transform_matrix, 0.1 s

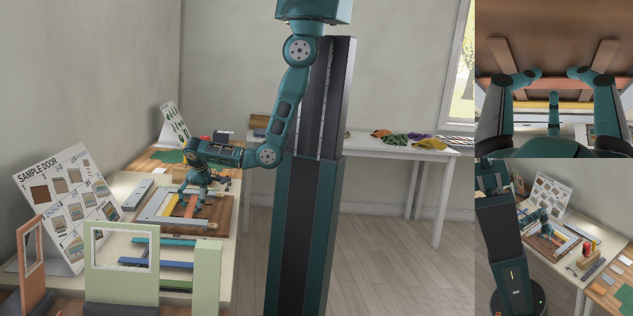R 135 -348 831, 7 -14 -99, 100 1 7, 49, tips 0 -32 152, 29 17 153, -28 16 153. Base. Camera 1293 517 1379, -84 -50 -24, -52 85 7
matrix: 0.001 0.998 0.068 0.135 0.990 0.009 -0.143 -0.348 -0.144 0.068 -0.987 0.831; gripper: 0.049; thumb: 0.000 -0.032 0.152; index: 0.029 0.017 0.153; middle: -0.028 0.016 0.153
base: 0.000 0.000 0.000

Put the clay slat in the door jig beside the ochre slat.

matrix: 0.018 0.993 0.119 0.147 0.975 0.009 -0.224 -0.369 -0.223 0.120 -0.967 0.833; gripper: 0.050; index: 0.030 0.017 0.153
